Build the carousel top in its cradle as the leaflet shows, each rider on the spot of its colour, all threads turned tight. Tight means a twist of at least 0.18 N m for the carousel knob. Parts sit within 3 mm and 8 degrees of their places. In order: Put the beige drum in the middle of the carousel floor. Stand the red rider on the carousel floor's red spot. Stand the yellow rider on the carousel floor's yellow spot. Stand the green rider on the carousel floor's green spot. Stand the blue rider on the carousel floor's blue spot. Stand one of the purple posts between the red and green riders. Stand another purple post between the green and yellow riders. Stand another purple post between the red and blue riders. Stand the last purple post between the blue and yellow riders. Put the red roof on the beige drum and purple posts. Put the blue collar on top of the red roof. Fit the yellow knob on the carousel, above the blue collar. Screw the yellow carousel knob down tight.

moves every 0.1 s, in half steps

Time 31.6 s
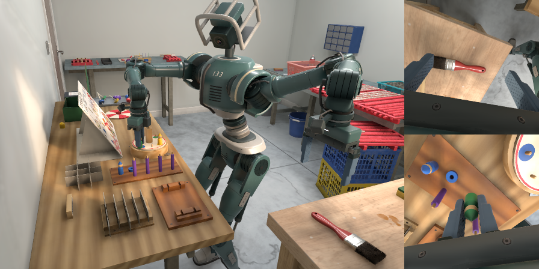C523 R440629523499600499522501598020e423570594 L576589406500600500450500587110e606540474

R550476600502466499500
R545480603501466497500
R539484604501466497500
R532490608502468499500
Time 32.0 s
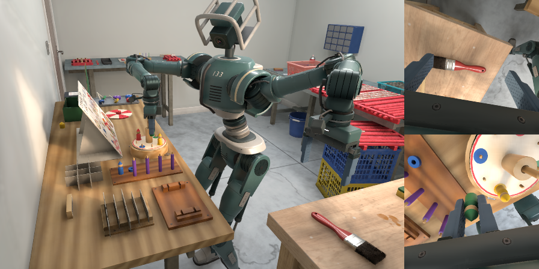C523 R449625544499600498497502600020e419568612 L576589406500600500450500587110e606540474

R524494610502468499500
R508502611502468499500e506496607
R493514607502466499500
R484534594502468499500
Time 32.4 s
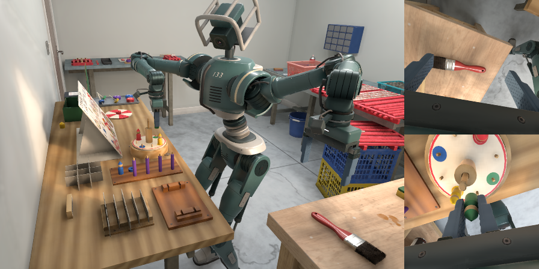C523 R449627567499600499474501596020e420568634 L576589406500600500450500587110e606541474

R478550575502472499500
R484556547502476499500
R491550521500482500500
R497530506500490500500
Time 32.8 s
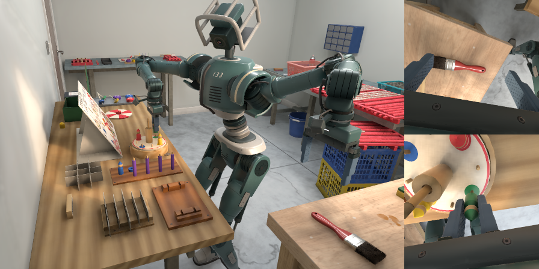C523 R446638575500600499459501591020e424574647 L576589406500600500450500587110e606541474

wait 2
R500500500
hold
R500504500501500502500
R499508498
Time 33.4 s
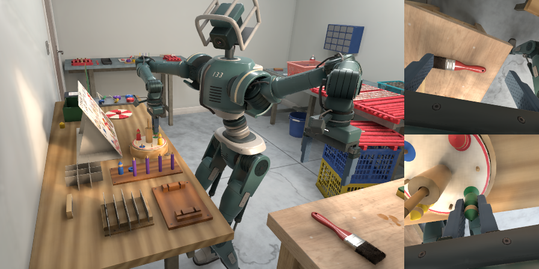C523 R446639576499600500459500591020e424575647 L576589406500600500450500587110e606541474

R501510497501500502500
R502510499
R501510502
R500510500
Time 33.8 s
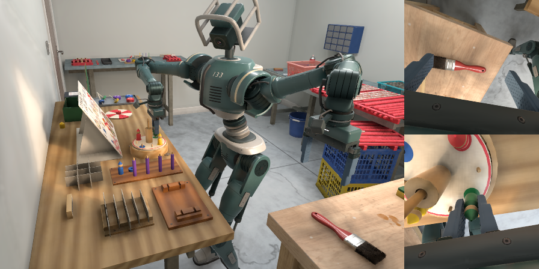C523 R446641575499600500459500591020e423576646 L576589406500600500450500587110e606541474

R500512500
R500512500
R500510500
R500508500
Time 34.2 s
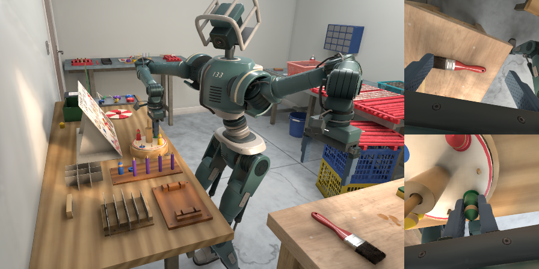C523 R446643575499600500459500591020e423577646 L576589406500600500450500587110e606541474

R500506500
hold
hold
R500500500
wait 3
R500500500500500500513
